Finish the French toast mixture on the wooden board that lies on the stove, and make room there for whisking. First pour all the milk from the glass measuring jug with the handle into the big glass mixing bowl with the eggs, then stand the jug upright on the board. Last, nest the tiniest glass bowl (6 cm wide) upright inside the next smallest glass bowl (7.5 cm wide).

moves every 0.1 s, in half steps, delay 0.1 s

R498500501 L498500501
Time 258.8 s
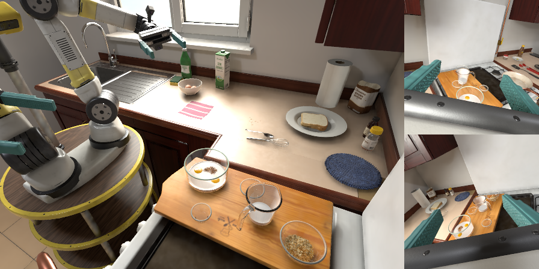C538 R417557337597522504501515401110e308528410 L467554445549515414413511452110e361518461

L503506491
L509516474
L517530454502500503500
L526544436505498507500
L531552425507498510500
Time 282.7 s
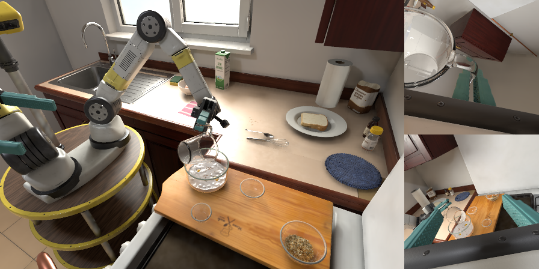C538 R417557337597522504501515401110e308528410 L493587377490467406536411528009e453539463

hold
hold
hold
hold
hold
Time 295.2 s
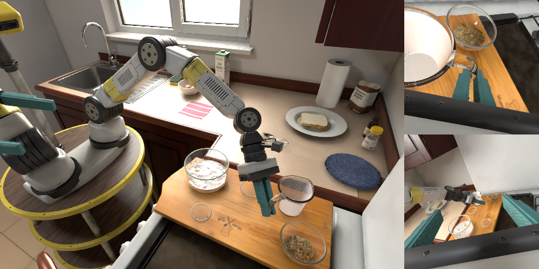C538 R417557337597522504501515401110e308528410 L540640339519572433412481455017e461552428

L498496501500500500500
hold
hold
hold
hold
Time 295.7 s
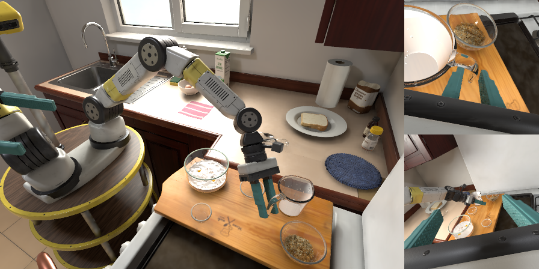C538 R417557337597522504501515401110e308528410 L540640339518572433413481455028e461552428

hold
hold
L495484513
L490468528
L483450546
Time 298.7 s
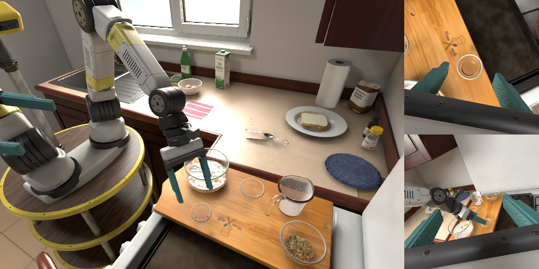C538 R417557337597522504501515401110e308528410 L488627348524586456412500452082e420522431

hold
hold
hold
hold
hold
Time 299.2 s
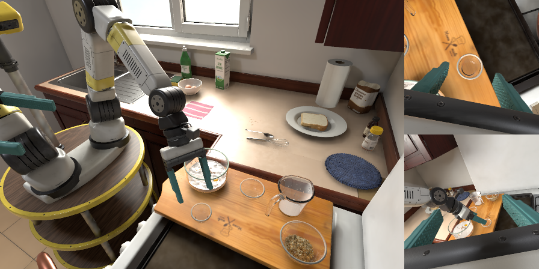C538 R417557337597522504501515401110e308528410 L488627348524586456412500452082e420522431

hold
hold
hold
hold
hold
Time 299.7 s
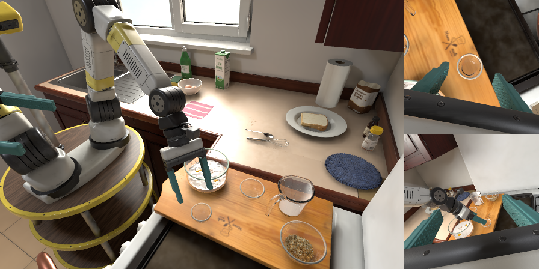C538 R417557337597522504501515401110e308528410 L488627348524586456412500452082e420522431

hold
hold
hold
hold
hold
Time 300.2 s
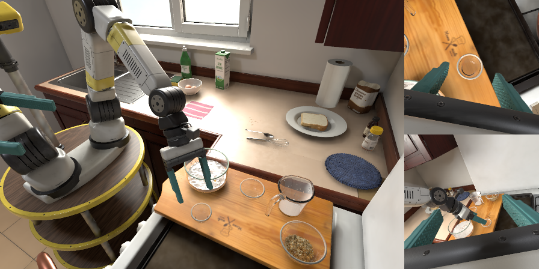C538 R417557337597522504501515401110e308528410 L488627348524586456412500452082e420522431

hold
hold
hold
hold
hold
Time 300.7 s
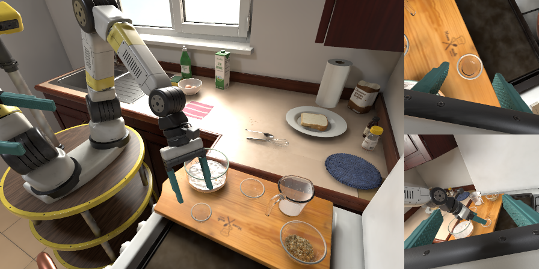C538 R417557337597522504501515401110e308528410 L488627348524586456412500452082e420522431

hold
hold
hold
hold
hold
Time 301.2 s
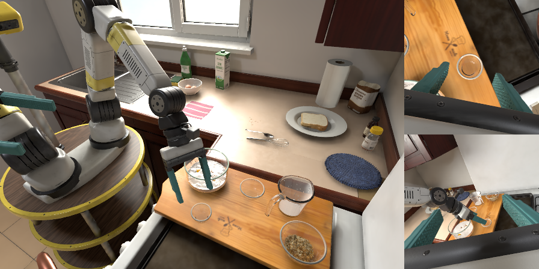C538 R417557337597522504501515401110e308528410 L488627348524586456412500452082e420522431

hold
hold
hold
hold
hold
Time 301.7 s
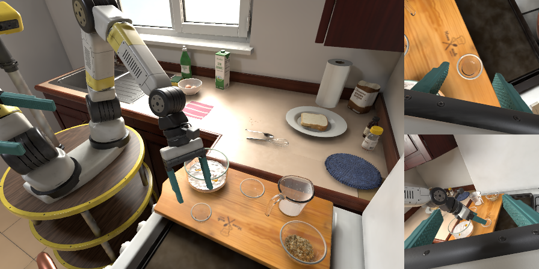C538 R417557337597522504501515401110e308528410 L488627348524586456412500452082e420522431

hold
hold
hold
hold
hold
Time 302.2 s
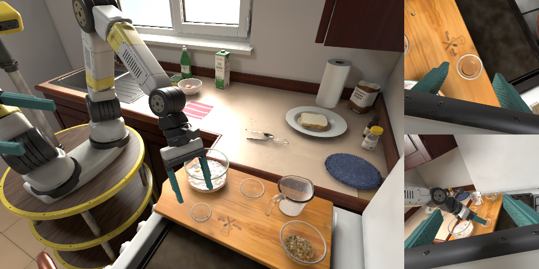C538 R417557337597522504501515401110e308528410 L488627348524586456412500452082e420522431

hold
hold
hold
hold
hold
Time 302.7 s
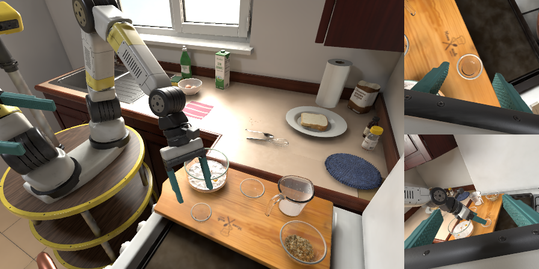C538 R417557337597522504501515401110e308528410 L488627348524586456412500452082e420522431

hold
hold
hold
hold
hold
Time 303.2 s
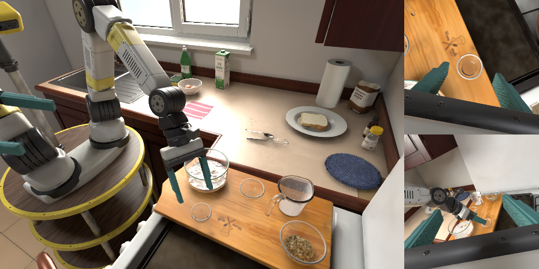C538 R417557337597522504501515401110e308528410 L488627348524586456412500452082e420522431

hold
hold
hold
hold
hold
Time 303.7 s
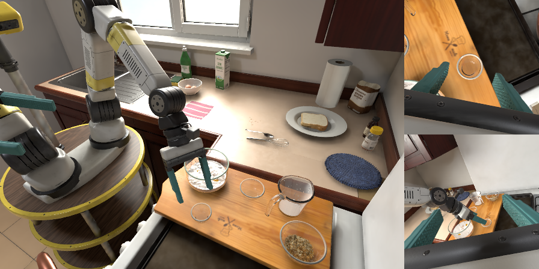C538 R417557337597522504501515401110e308528410 L488627348524586456412500452082e420522431

hold
hold
hold
hold
hold
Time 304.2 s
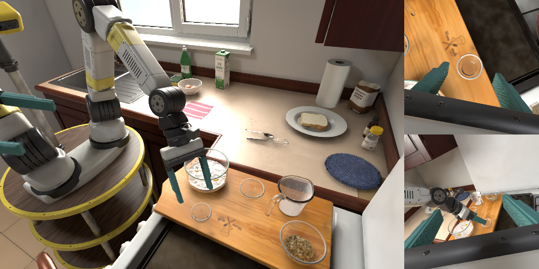C538 R417557337597522504501515401110e308528410 L488627348524586456412500452082e420522431

hold
hold
hold
hold
hold
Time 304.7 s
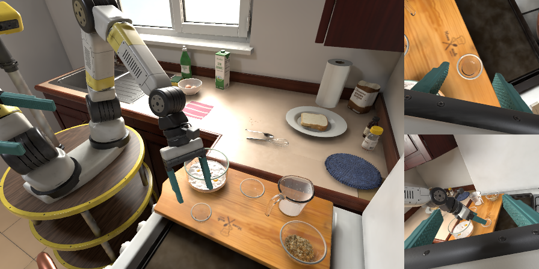C538 R417557337597522504501515401110e308528410 L488627348524586456412500452082e420522431

hold
hold
hold
hold
hold
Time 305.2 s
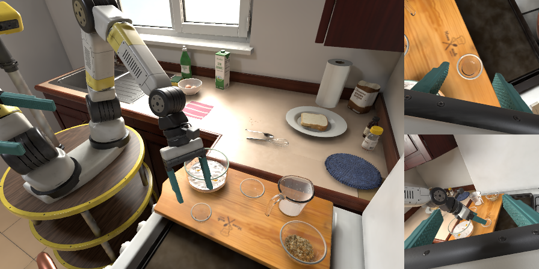C538 R417557337597522504501515401110e308528410 L488627348524586456412500452082e420522431

hold
hold
hold
hold
hold
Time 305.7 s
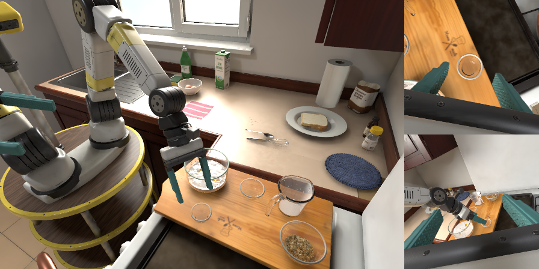C538 R417557337597522504501515401110e308528410 L488627348524586456412500452082e420522431

hold
hold
hold
hold
hold
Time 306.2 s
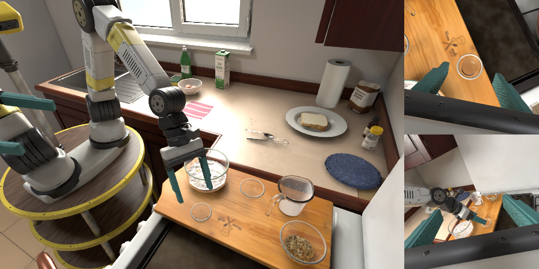C538 R417557337597522504501515401110e308528410 L488627348524586456412500452082e420522431

L502508499
L504520492500502500496
L509536484
L512544479
L510542479
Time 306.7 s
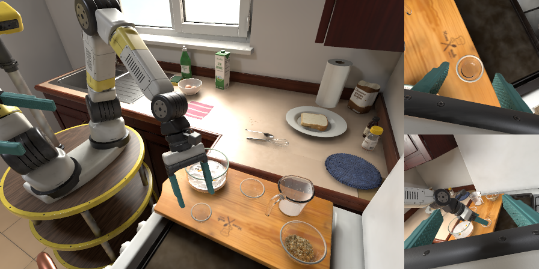C538 R417557337597522504501515401110e308528410 L490632346523587456412500453082e423524428

L507532485499500498500
L505522489
L503516493
hold
hold
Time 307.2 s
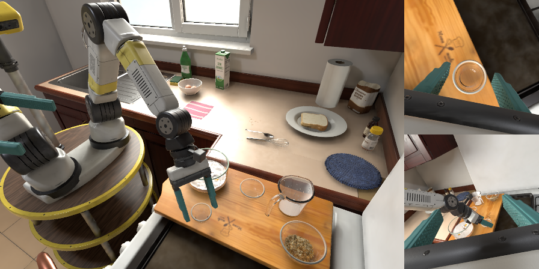C538 R417557337597522504501515401110e308528410 L492640342524586455412500453078e428528423

L498498501
L498498501500500500475
hold
hold
hold
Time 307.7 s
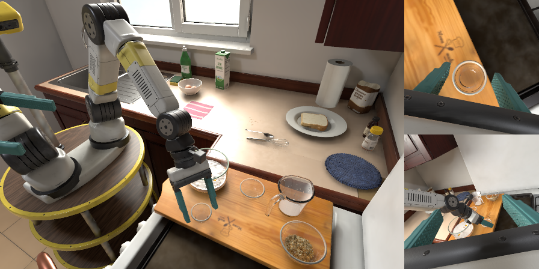C538 R417557337597522504501515401110e308528410 L492641342524586455412500453078e428528422

hold
hold
hold
hold
hold
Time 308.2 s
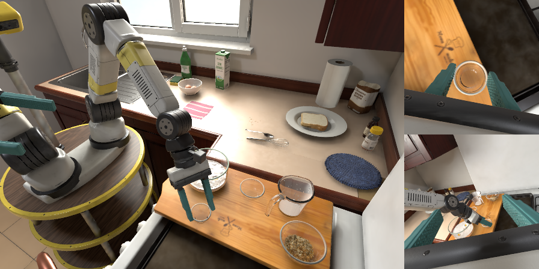C538 R417557337597522504501515401110e308528410 L492641342524586455412500453058e428528422

hold
hold
L499500503
L501500504
hold
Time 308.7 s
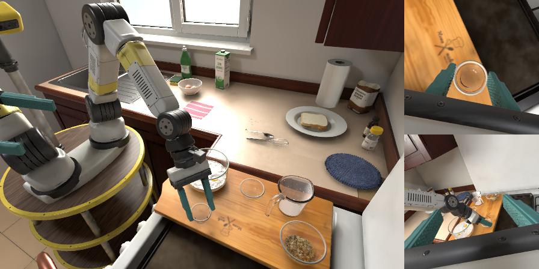C538 R417557337597522504501515401110e308528410 L492641342524586455412500453058e428528422

hold
hold
hold
hold
hold
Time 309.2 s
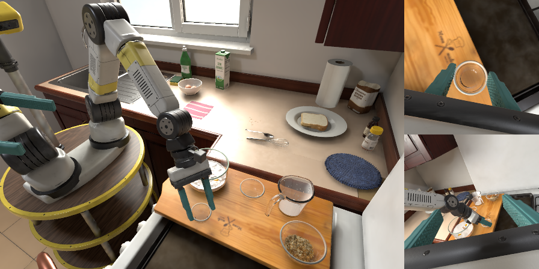C538 R417557337597522504501515401110e308528410 L492641342524586455412500453058e428528423

L499486503
L505470507
L519454514500496500500
L535448522500492500500
L554452533500488500500
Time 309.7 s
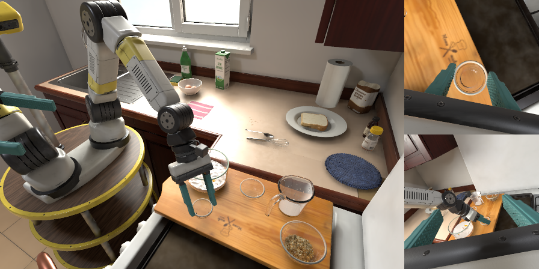C538 R417557337597522504501515401110e308528410 L494635343524586456412500452058e426526424

L568464543500484500500
L575478548500480500500
L575486548499480498500
L573492546501482497500
L571496546502482499500
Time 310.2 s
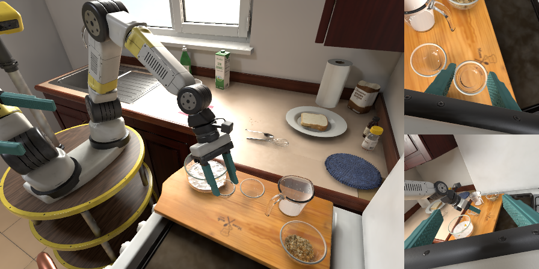C538 R417557337597522504501515401110e308528410 L512627354530586460421500439058e428527426

L555498537500488500500
L536498524
L516498513499498498500
L503498505
hold
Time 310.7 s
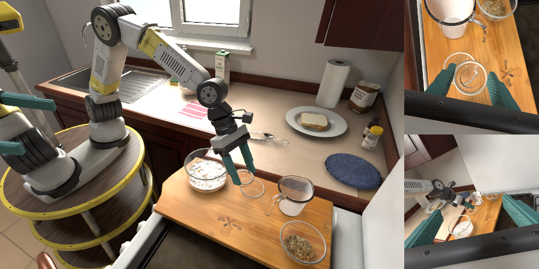C538 R417557337597522504501515401110e308528410 L525627363534586463426500432058e433529426

hold
hold
hold
hold
hold
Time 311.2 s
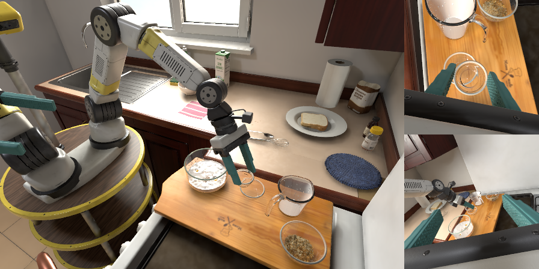C538 R417557337597522504501515401110e308528410 L525627363534586463427500432058e433529426

hold
hold
hold
hold
hold
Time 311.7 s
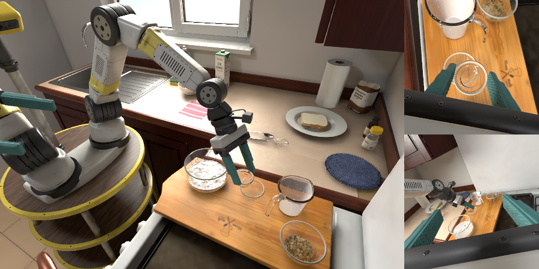C538 R417557337597522504501515401110e308528410 L525627363534586463427500432058e433529426

hold
hold
hold
hold
hold
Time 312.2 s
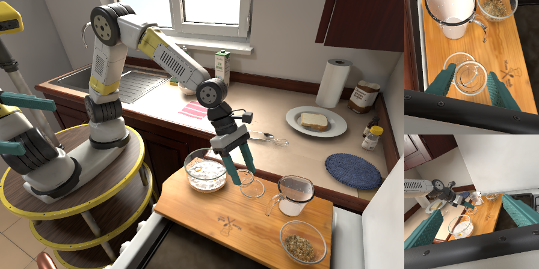C538 R417557337597522504501515401110e308528410 L525627363534586463427500432058e433529426

hold
hold
hold
hold
hold
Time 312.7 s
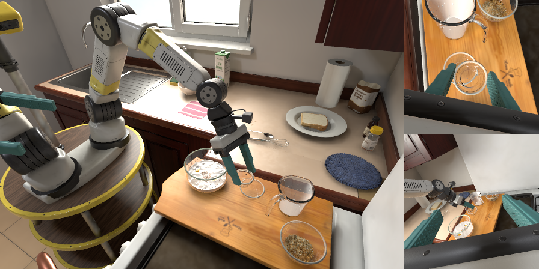C538 R417557337597522504501515401110e308528410 L525627363534586463427500432058e433529426

hold
hold
hold
hold
hold
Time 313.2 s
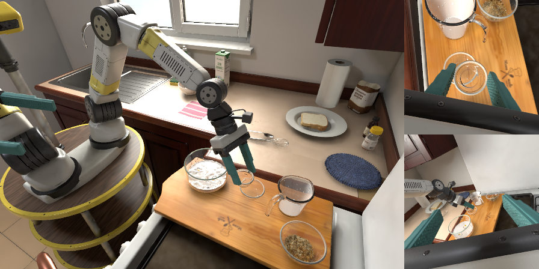C538 R417557337597522504501515401110e308528410 L525627363534586463427500432058e433529426

hold
hold
hold
hold
hold
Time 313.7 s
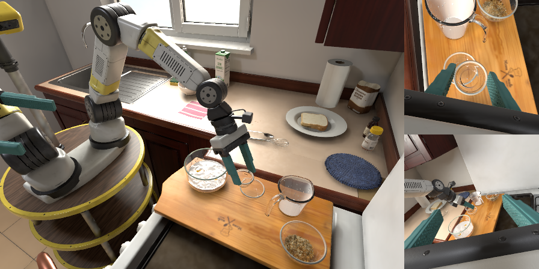C538 R417557337597522504501515401110e308528410 L525627363534586463427500432058e433529426

hold
hold
hold
hold
hold
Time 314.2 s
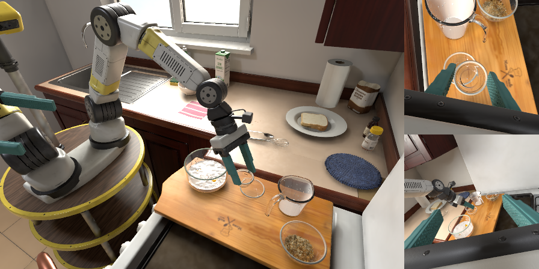C538 R417557337597522504501515401110e308528410 L525627363534586463427500432058e433529426

hold
hold
hold
hold
hold
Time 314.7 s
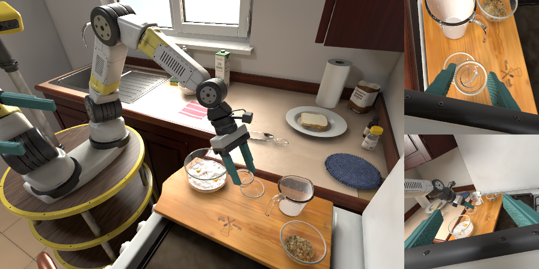C538 R417557337597522504501515401110e308528410 L525627363534586463427500432058e433529426

hold
hold
hold
hold
hold
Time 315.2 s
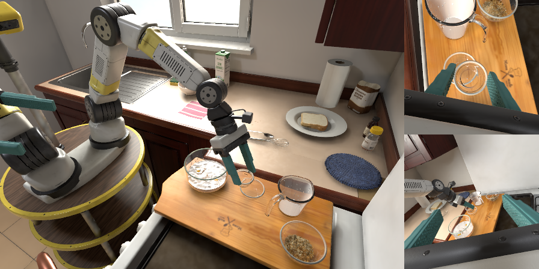C538 R417557337597522504501515401110e308528410 L525627363534586463427500432058e433529426

hold
hold
hold
hold
hold
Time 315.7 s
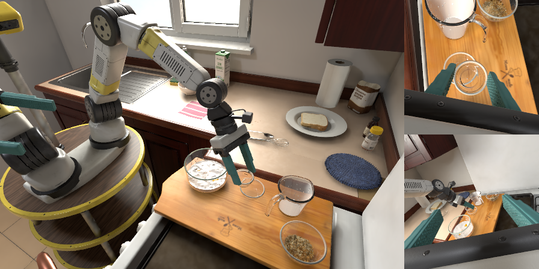C538 R417557337597522504501515401110e308528410 L525627363534586463427500432058e433529426

hold
hold
hold
hold
hold
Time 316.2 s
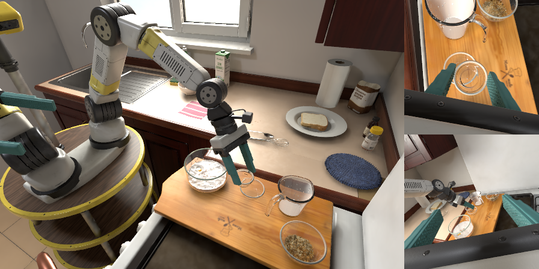C538 R417557337597522504501515401110e308528410 L525627363534586463427500432058e433529426

hold
hold
hold
hold
hold
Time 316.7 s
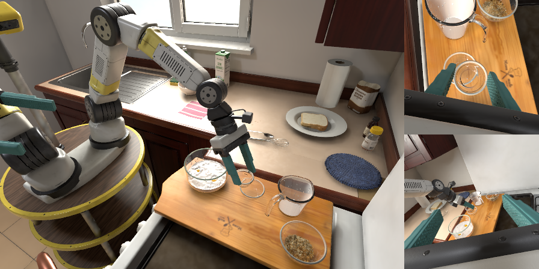C538 R417557337597522504501515401110e308528410 L525627363534586463427500432058e433529426

L506500501
L516502501
L527508501
L532516500
L524528500
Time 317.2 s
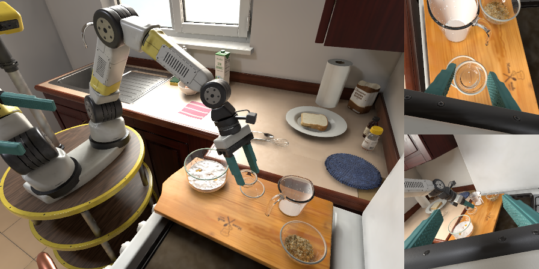C538 R417557337597522504501515401110e308528410 L530628362534586463427500432058e437532425

L513536501
L504532502
L498526501
L498518501
L499512503
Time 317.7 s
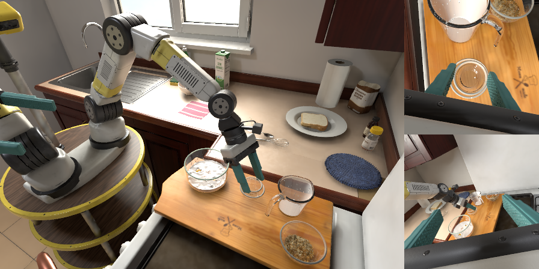C538 R417557337597522504501515401110e308528410 L533636362534586463426500432058e441535423

hold
L497502502
hold
hold
hold
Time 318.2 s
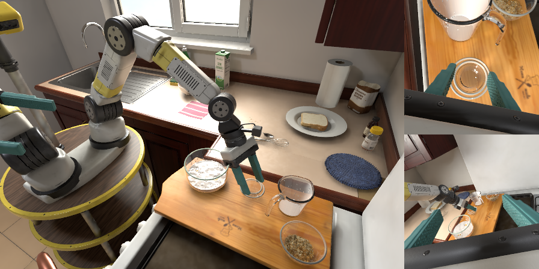C538 R417557337597522504501515401110e308528410 L533638362535586463427500432058e441535423

hold
hold
hold
hold
hold
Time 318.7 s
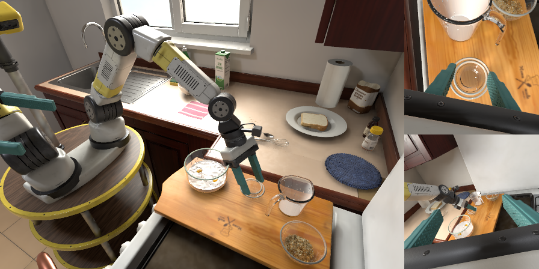C538 R417557337597522504501515401110e308528410 L533638362535586463427500432058e441535423

hold
hold
hold
hold
hold
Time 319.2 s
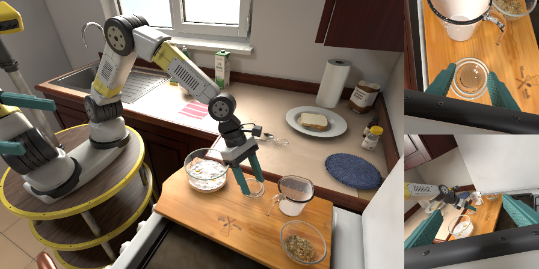C538 R417557337597522504501515401110e308528410 L533638362535586463427500432058e441535423

hold
hold
hold
hold
hold
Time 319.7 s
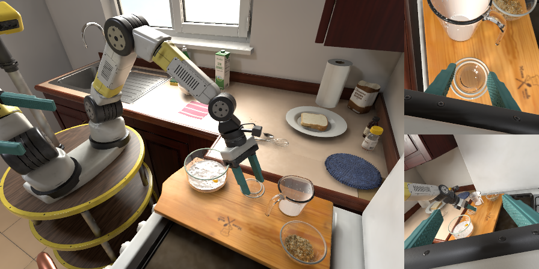C538 R417557337597522504501515401110e308528410 L533638362535586463427500432058e441535423

hold
hold
hold
hold
hold
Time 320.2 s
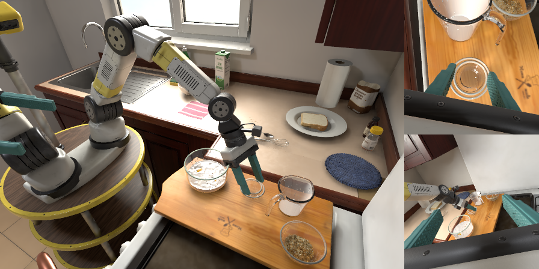C538 R417557337597522504501515401110e308528410 L533638362535586463427500432058e441535423

hold
hold
L498502501501502502515
hold
L498502501500500500500
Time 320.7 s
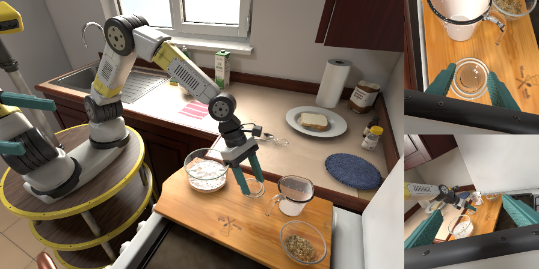C538 R417557337597522504501515401110e308528410 L533638362534586463426500433058e442536423

hold
hold
hold
L499498503
L498484504
